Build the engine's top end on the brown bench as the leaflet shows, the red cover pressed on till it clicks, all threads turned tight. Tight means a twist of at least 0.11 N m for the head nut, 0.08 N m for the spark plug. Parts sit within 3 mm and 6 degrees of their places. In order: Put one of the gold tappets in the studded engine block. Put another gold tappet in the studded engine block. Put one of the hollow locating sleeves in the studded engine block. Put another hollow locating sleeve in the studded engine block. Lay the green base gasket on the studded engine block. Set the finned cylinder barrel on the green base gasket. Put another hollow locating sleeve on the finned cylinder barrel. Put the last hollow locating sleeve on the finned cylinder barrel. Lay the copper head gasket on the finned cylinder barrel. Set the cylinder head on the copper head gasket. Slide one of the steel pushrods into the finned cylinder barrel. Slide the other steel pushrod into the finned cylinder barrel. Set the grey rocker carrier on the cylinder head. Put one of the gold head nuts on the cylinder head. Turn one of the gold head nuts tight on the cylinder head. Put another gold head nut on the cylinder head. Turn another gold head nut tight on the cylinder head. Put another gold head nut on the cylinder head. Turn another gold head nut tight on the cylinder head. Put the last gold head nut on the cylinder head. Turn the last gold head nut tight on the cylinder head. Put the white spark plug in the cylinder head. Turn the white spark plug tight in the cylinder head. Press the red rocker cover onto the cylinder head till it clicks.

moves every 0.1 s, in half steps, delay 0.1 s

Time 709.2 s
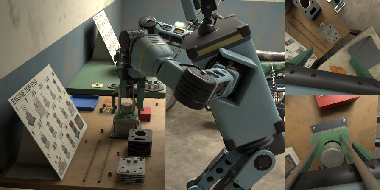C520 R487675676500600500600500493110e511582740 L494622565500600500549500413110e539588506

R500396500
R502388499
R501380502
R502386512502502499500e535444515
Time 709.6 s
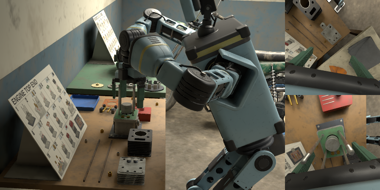C520 R487651676500600500600500493110e517570744 L494622565500600500549500413110e538589506

R512398538500510500500
R522416564500516500500
R529444589499520498500e562506579
R533464605499524498500e570524589
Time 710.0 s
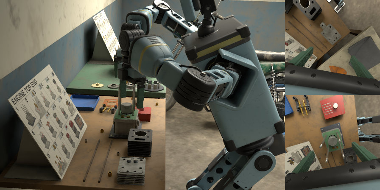C520 R490630686499600500599501484110e529564756 L494622565500600500549500413110e538589506

R535478611500526500500e574542590
R535480611500528500500e578548582
R535482611502528499500e580548572
R534480609502526499500e579554562
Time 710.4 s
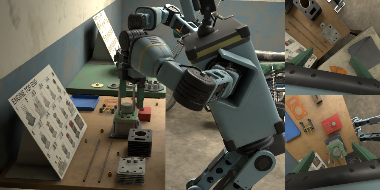C520 R497624711499600499593500464110e546574775 L494622565500600500549500413110e538589506

R529484594502522499500e568542545
R522490571502518499500
R511496536
R502500512
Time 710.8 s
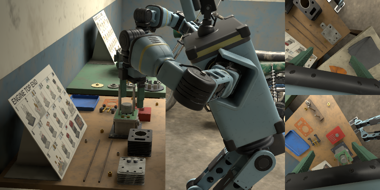C520 R503621729499600500587500450110e558581782 L494622565500600500549500413110e538589506

hold
hold
hold
hold
hold
